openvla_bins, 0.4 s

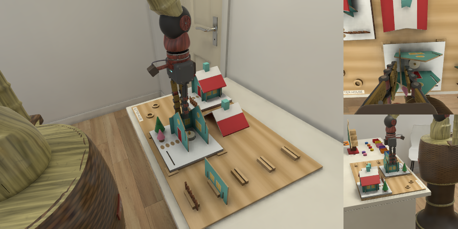R 38 -11 668, 11 82 57, 38 49 -78, 18. Camera 475, -11 -82 -57

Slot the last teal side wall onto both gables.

136 125 72 136 189 169 35
